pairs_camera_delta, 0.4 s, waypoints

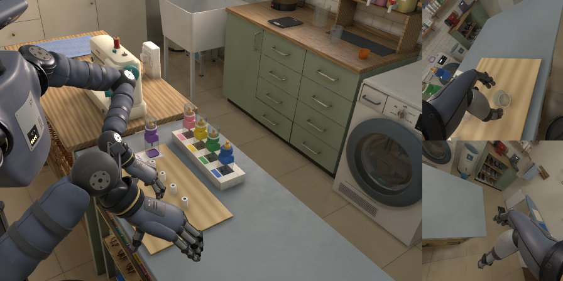R -88 203 768, -4 82 57, 100 0 7, 96, tips 15 -12 123, 21 106 124, 4 106 125, -13 107 122, -28 104 102. L -213 185 1310, -4 82 57, -99 -10 8, 59, tips 15 -10 124, 24 -84 125, 6 -84 125, -10 -40 66, -22 -39 59. Base. Camera 987, 4 -82 -57

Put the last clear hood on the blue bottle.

R: position x=+0 y=+0 z=+0 | L: position x=+1 y=+14 z=+11 rotation rx=-0.1 ry=+0.0 rz=+0.0 grip=+1 thumb thumb_x=+0 thumb_y=+0 thumb_z=+0 index index_x=+0 index_y=+0 index_z=+0 middle middle_x=+0 middle_y=+0 middle_z=+0 ring ring_x=+0 ring_y=+0 ring_z=+0 little little_x=+0 little_y=+0 little_z=+0 | base forward=+0 left=+0 turn_left=+0.0
